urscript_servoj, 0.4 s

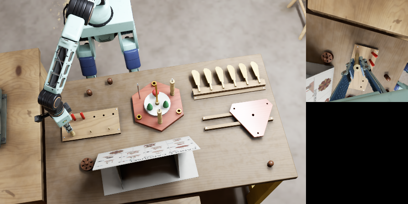R joints 4 45 -26 80 21 60 28, 575 -200 118, 0 0 -100, -88 -48 0, 18. Torso joints 394. Base. Camera 1294 134 1747, -43 3 -90, 16 99 -4
servoj([0.0640, 0.7792, -0.4598, 1.3942, 0.3689, 1.0558, 0.4823])
rq_move(221)
set_torso([0.394])
set_base([0.000, 0.000, 0.0000])

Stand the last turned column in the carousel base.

servoj([0.0506, 0.7131, -0.4576, 1.3927, 0.3299, 1.1134, 0.4378])
rq_move(255)
